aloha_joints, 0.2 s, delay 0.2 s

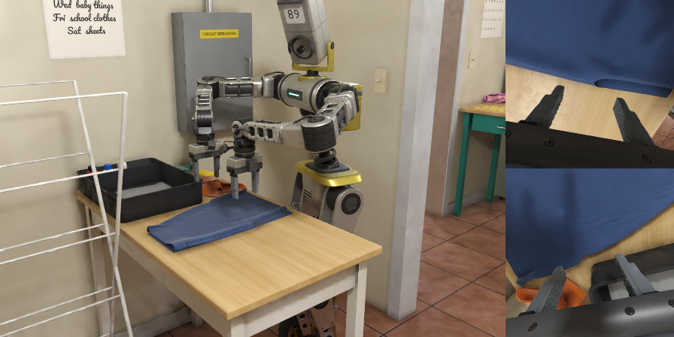R joints 91 23 -104 96 90 -76 -28, 431 -59 125, 0 0 -100, 98 20 -1, 70. L joints 77 48 -89 119 78 -86 -1, 370 164 126, 0 0 -100, -95 -31 0, 70. Torso joints 470. Base. Camera 901 1529 631, -36 -89 -28, -92 38 -1
[1.349, 0.836, -1.559, 2.072, 1.368, -1.508, -0.013, 0.64, 1.588, 0.398, -1.821, 1.678, 1.563, -1.332, -0.490, 0.64, 0.470, 0.000, 0.000, 0.000]

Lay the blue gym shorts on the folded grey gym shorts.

[1.228, 0.770, -1.644, 1.963, 1.221, -1.379, -0.073, 0.64, 1.464, 0.357, -1.893, 1.599, 1.449, -1.215, -0.552, 0.64, 0.470, 0.000, 0.000, 0.000]
